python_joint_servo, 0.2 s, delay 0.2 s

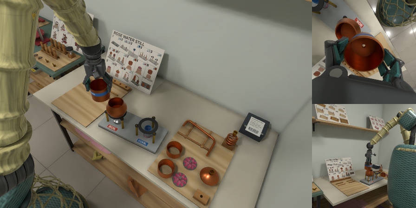R joints 160 12 17 127 -26 -39 6, 562 -148 262, 0 1 -100, -45 89 1, 88. Torso joints 589. Base. Camera 30 -694 913, 63 28 -72, 46 -89 5
arm.servo_j([2.794, 0.203, 0.290, 2.224, -0.447, -0.675, 0.104])
arm.gripper.move(0.088)
torso.move(0.589)
base.move(0.000, 0.000, 0.000)

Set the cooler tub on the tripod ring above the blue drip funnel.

arm.servo_j([2.832, 0.321, 0.129, 2.212, -0.537, -0.717, -0.034])
arm.gripper.move(0.077)
